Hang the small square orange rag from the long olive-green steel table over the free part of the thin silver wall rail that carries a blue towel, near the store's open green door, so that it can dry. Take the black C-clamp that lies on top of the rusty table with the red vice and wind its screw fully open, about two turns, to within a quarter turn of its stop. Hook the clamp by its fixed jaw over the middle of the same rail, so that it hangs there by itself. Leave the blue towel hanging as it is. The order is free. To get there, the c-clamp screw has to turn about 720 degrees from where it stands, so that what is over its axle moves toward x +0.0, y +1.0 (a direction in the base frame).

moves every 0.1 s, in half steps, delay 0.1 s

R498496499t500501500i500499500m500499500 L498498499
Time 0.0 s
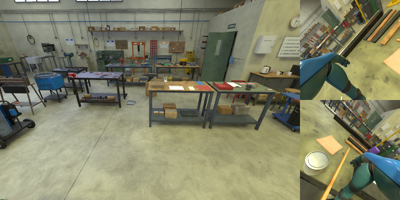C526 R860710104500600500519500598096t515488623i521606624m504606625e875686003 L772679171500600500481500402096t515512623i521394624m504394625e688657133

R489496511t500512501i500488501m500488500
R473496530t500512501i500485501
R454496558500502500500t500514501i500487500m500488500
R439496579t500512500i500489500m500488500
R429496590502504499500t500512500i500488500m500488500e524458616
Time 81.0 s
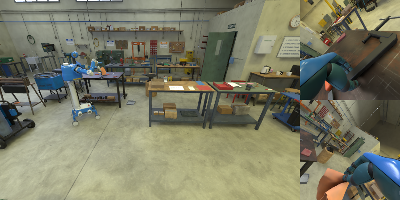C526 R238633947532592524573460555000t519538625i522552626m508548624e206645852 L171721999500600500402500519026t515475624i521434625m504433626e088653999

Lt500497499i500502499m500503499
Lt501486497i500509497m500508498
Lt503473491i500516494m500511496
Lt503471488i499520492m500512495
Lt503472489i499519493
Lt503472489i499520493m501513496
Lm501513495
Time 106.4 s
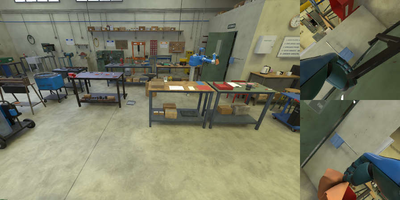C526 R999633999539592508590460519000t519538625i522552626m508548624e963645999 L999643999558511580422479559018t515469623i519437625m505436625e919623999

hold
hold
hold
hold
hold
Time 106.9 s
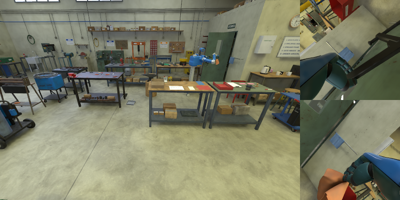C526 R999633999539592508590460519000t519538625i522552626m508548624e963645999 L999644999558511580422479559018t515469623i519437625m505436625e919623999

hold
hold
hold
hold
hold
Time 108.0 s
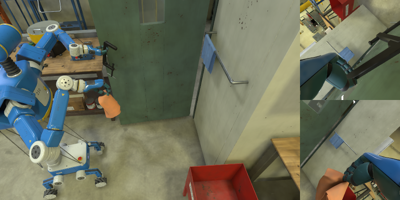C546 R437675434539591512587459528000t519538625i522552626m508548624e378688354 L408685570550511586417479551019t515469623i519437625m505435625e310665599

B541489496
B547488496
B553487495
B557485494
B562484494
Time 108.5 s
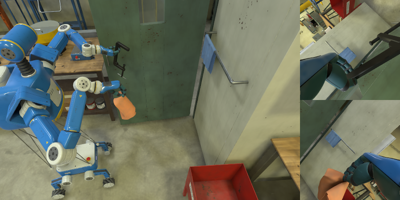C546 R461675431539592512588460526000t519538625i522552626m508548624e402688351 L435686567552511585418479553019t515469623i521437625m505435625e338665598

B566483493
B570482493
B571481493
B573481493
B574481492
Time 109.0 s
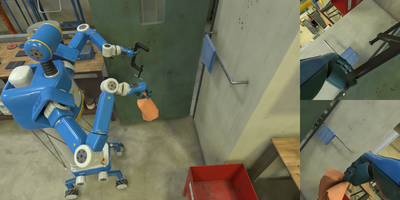C546 R497675425539592511588460524000t519538625i522552626m508548624e436688347 L474686562553512584419479555019t515469623i521437625m505435625e378665595

B574481492
R483494495 L484492499500500498500t503473488i499521491m500513495 B491504497
B492503502
B492502502
hold
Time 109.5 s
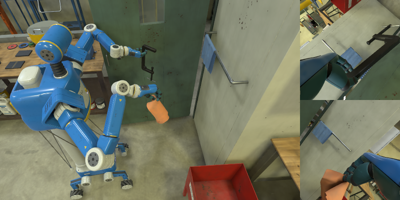C546 R499675424539591511588459524000t519538625i522552626m508548624e435687348 L476686562553511584419479554018t518468623i522436625m504436625e376665595

Lt501472488i499520492
hold
Lt503471488i498518493
hold
hold
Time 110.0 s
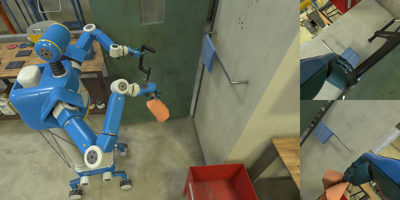C546 R501676425538592511588460524000t519538625i522552626m508548624e435688347 L478687563553512584419478554018t519468623i521435625m504436625e377665595

Lt499473488i499521492
hold
hold
L497492496
L495492495500500498500
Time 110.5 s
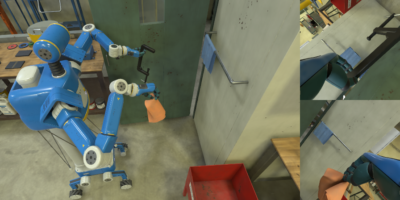C546 R500676425539592511588460524000t519538625i522552626m508548624e435688347 L477687563553512584419478554018t518468623i521435625m504435626e376665595

hold
hold
hold
hold
L495488495
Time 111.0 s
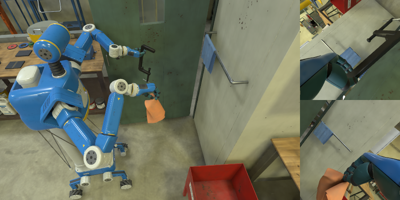C546 R500675425539592511588460524000t519538625i522552626m508548624e435688347 L477687563553512584419478554018t519468623i520435625m504435625e376665595

hold
hold
hold
hold
Lt498473488m500514494
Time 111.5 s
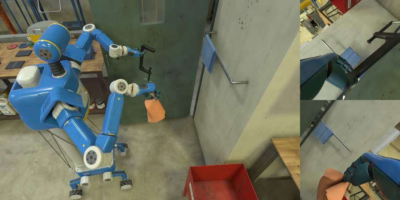C546 R500676425539592511588460524000t519538625i522552626m508548624e435688347 L477687563553512584419478554018t519468623i520435625m504435625e376665595

hold
hold
hold
hold
hold
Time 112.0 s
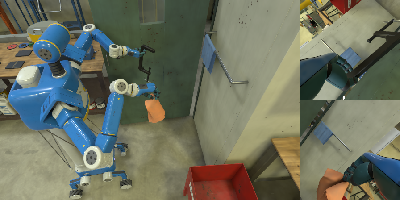C546 R500676425539592511588460524000t519538625i522552626m508548624e435688347 L477687563553512584419478554018t518468623i520435625m504435625e376665595

hold
hold
hold
hold
hold
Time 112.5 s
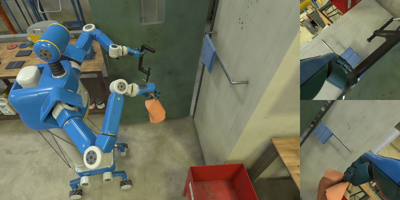C546 R500675425539592511588460524000t519538625i522552626m508548624e435688347 L477687563553512584419478554018t518468623i520435625m504435625e376665595

hold
hold
hold
hold
hold
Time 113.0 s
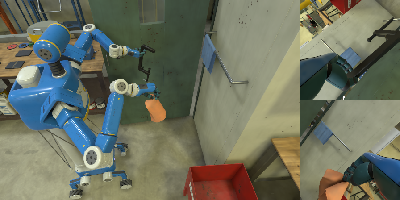C546 R500676425539592511588460524000t519538625i522552626m508548624e435688347 L477687563553512584419478554018t518468623i520435625m504435625e376665595

hold
hold
hold
hold
Lt498473489i500520493
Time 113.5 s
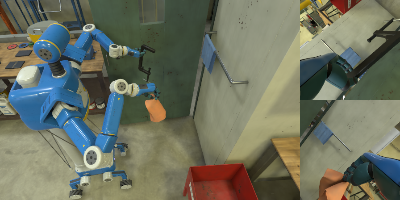C546 R500676425539592511588460524000t519538625i522552626m508548624e435688347 L477687563553512584419478554018t518468623i520435625m504435625e376665595

hold
hold
hold
hold
hold
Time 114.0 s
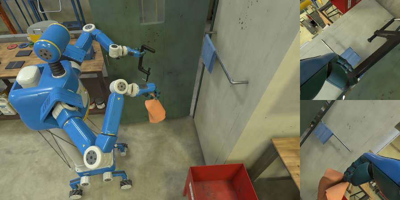C546 R500676425539592511588460524000t519538625i522552626m508548624e435688347 L477687563553512584419478554018t518468623i522435625m505435625e376665595

hold
hold
hold
hold
hold
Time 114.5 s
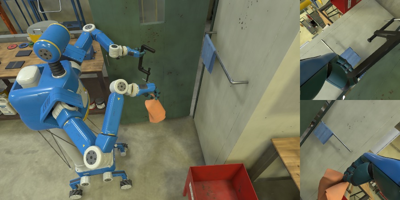C546 R500676425539592511588460524000t519538625i522552626m508548624e435688347 L477687563553512584419478554018t518468623i522435625m505435625e376665595

hold
hold
hold
hold
hold
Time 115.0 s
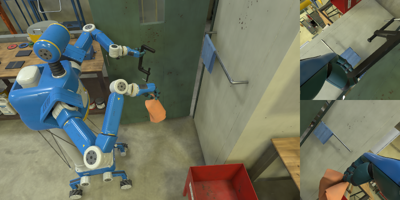C546 R500676425539592511588460524000t519538625i522552626m508548624e435688347 L477687563553512584419478554018t518468623i522435625m505435625e376665595

hold
hold
B500498499
B499487497
B497472494
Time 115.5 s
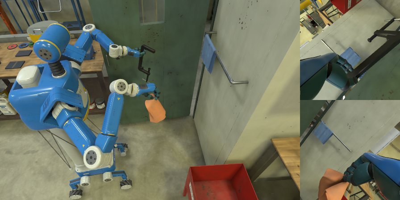C546 R500675424539592510588460524000t519538625i522552626m508548624e435688346 L477687562553512584419478555018t518468623i522435625m505435625e377665593

B495458491
B495454489
B495458490
B497473493
B501491497
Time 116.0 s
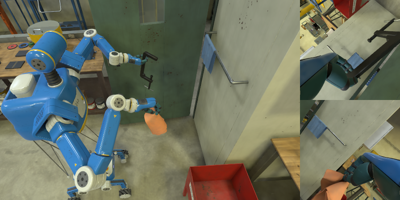C546 R501676393539592511589460520000t519538625i522552626m508548624e432688322 L482686532556511582421477557018t518468623i522435625m505435625e384666572

B509501498
B520504498
Lt498473488i498519493m500515493 B532503497
B542502496
B552500495
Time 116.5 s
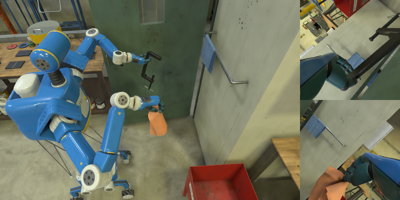C546 R510674403540591508589459521000t519538625i522552626m508548624e444688326 L493688541556512582421478558018t515468623i521436625m505435626e395665575

B560500495
B565501494
B569503494
B571504493
B571504493
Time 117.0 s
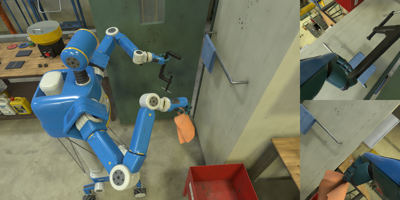C546 R544676400539592508590460518000t519538625i522552626m508548624e474688329 L529687539558512580423478560018t517468623i521436625m504435625e431665580

B568503494
B563502495
B557502495
B549502495
B540501496
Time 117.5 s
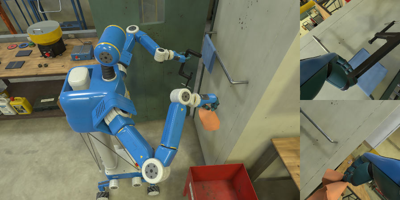C546 R574676404539592507590460517000t519538625i522552626m508548624e502688332 L563688543560512579424478561018t517468623i521435625m504435625e465665584

B528501497
B516501498
hold
hold
hold
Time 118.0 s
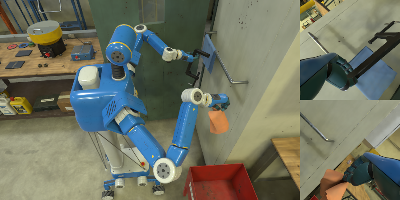C546 R581676404539592507590460516000t519538625i522552626m508548624e509688332 L571687543560512579424478561018t517468623i520435625m504435625e473665585

hold
hold
hold
hold
hold
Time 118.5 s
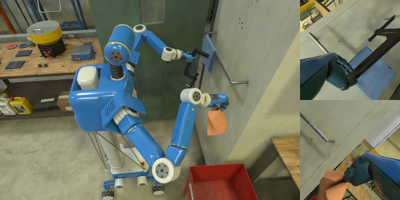C546 R581676403539592507590460516000t519538625i522552626m508548624e509688332 L571687543560512579424478561018t517468623i521435625m504435625e473665585

hold
hold
hold
L495492495
hold
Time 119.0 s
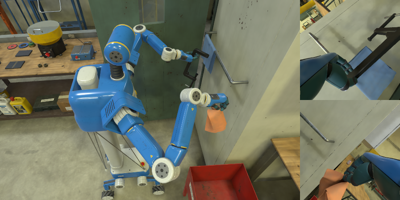C546 R581675403540592507590460516000t519538625i522552626m508548624e509688332 L570687543560512579424478562018t517468623i521435625m504435625e473665585

hold
hold
hold
hold
hold
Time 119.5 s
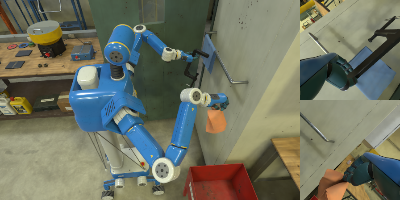C546 R581675404540592507590460516000t519538625i522552626m508548624e509688332 L570688543560512579424478561018t517468623i521435625m504435625e473665585

hold
hold
Lt501473488m500516492
hold
hold
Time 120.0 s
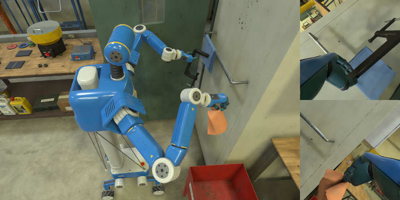C546 R581676404540592507590460516000t519538625i522552626m508548624e509688332 L570688543560512579424478561018t517468623i520435625m504436625e473665585

hold
hold
hold
hold
hold
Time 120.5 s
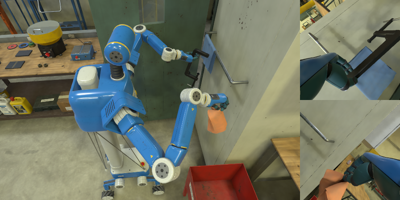C546 R581676404540592507590460516000t519538625i522552626m508548624e509688332 L570687543560512579424478561018t517468623i520435625m503436625e473665585

hold
hold
hold
hold
hold
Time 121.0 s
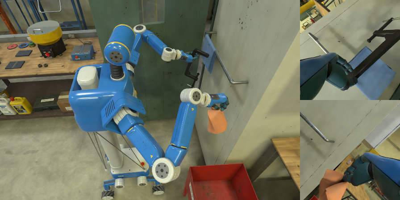C546 R581676403540592507590460516000t519538625i522552626m508548624e509688332 L570687543560512579424478561018t517468623i520435625m503436625e473665585

hold
hold
hold
hold
Lt499473488i500518494
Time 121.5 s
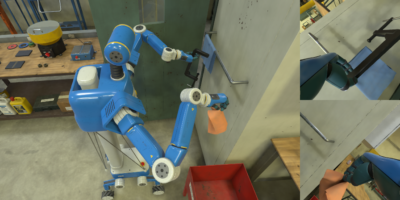C546 R581676404540592507590460516000t519538625i522552626m508548624e509688332 L570687543560512579424478561018t517468623i520435625m503436625e473665585

hold
hold
hold
hold
hold
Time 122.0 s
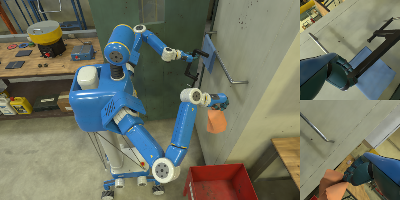C546 R581676404540592507590460516000t519538625i522552626m508548624e509688332 L570687543560512579424478561018t517468623i521435625m503436625e473665585

hold
hold
hold
hold
hold
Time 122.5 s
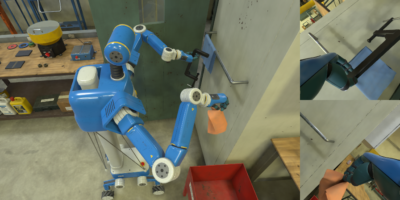C546 R581676404540592507590460516000t519538625i522552626m508548624e509688332 L570687543560512579424478561018t517468623i521435625m503436625e473665585

hold
hold
hold
hold
hold
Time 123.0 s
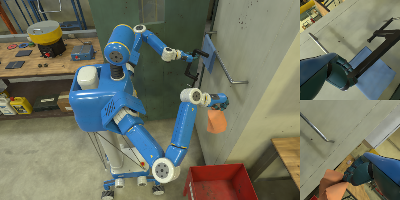C546 R581676404540592507590460516000t519538625i522552626m508548624e509688332 L570687543560512579424478561018t517468623i521435625m503436625e473665585

L497472484
L503454471501498496500
L511432456503496491500
L518426448505494491500
L530426446504494489500
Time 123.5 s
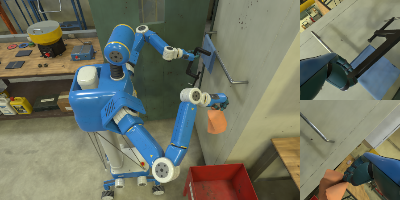C546 R581675404540592507590460516000t519538625i522552626m508548624e509688333 L573679537559509580422479559018t517468623i521435625m504436625e482666582

L542434450503494491500
L561458465503496491500
L574480484
L575504498
L565512501
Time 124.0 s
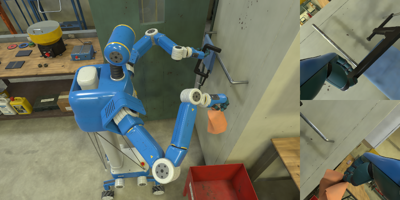C546 R581676403540592507590460516000t519538625i522552626m508548624e509688332 L588672531557506582420480556018t517468623i521435625m504436625e498670574

L545516501500500498500e526516484
L526516500e516514489
L510512498e507506495
L502508498
L497498496
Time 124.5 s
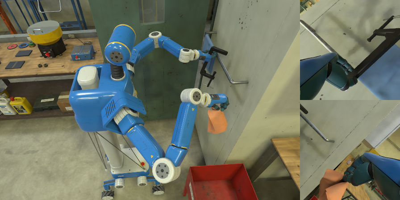C546 R581676403540592507590460516000t519538625i522552626m508548624e509688332 L597678531556506582420480556018t517468623i521435625m504435625e502673571

hold
hold
hold
hold
hold
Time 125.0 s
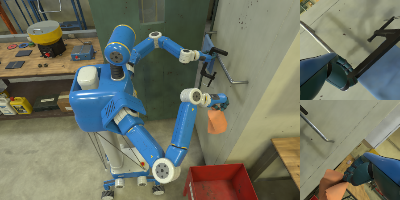C546 R581676403540592507590460516000t519538625i522552626m508548624e509688332 L597679531557506582420480556018t517468623i521435625m504435625e502673571

hold
hold
hold
L494490499
L493494497
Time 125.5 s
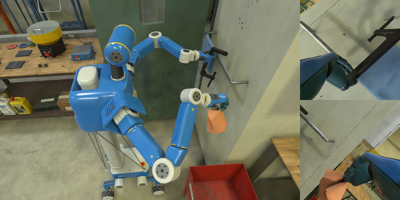C546 R581676403540592507590460516000t519538625i522552626m508548624e509688332 L597679531557506582420480557018t517468623i521435625m504436625e502673571

L493498497
L493502497
L496504499
L498506498
L498508498
